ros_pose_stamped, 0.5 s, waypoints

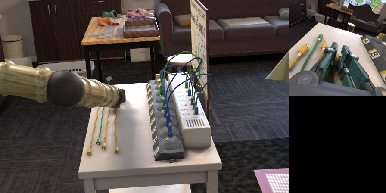R 816 79 829, 33 89 -31, 94 -35 0, 13. Base. Camera 303 -1841 1515, 30 90 -33, 94 -33 -6
pose: {position: {x: 0.8159, y: 0.0792, z: 0.8292}, orientation: {x: -0.665, y: -0.462, z: -0.482, w: 0.334}}
gripper: {position: 0.0127}
base: {forward: 0.0000, left: 0.0000, turn_left: 0.000}

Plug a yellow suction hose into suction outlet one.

pose: {position: {x: 0.8212, y: 0.0790, z: 0.8529}, orientation: {x: -0.661, y: -0.491, z: -0.471, w: 0.318}}
gripper: {position: 0.0000}
